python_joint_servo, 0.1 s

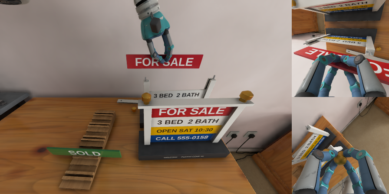R joints 60 53 -54 124 57 -88 -128, 457 -177 336, 44 11 -89, -81 -38 -44, 21, tips 0 -17 123, 17 0 123, 0 18 123, -17 0 123. L joints 67 50 -61 99 83 -70 42, 508 141 317, 18 -35 -92, -93 25 -28, 5, tips 0 10 122, 10 0 122, 0 -9 122, -9 0 122. Torso joints 580. Base. Head 26 37. Camera 155 38 428, 72 35 -60, 44 -90 0
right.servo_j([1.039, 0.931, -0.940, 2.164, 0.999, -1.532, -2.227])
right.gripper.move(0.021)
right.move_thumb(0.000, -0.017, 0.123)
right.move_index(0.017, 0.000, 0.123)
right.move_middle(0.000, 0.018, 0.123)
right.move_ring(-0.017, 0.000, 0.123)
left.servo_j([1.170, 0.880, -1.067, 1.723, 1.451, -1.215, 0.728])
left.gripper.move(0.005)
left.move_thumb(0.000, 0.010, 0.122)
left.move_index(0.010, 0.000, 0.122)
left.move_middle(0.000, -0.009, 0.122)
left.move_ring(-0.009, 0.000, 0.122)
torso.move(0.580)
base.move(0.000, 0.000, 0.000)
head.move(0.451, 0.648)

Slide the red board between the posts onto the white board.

right.gripper.move(0.006)
right.move_thumb(0.000, -0.006, 0.117)
right.move_index(0.002, -0.002, 0.115)
right.move_middle(-0.003, 0.001, 0.114)
right.move_ring(-0.002, -0.002, 0.116)
left.servo_j([1.219, 0.736, -1.089, 1.554, 1.422, -1.214, 0.711])
left.gripper.move(0.000)
left.move_thumb(0.000, -0.004, 0.114)
left.move_index(-0.012, 0.000, 0.108)
left.move_middle(0.000, 0.012, 0.108)
left.move_ring(0.013, 0.000, 0.107)
head.move(0.450, 0.648)
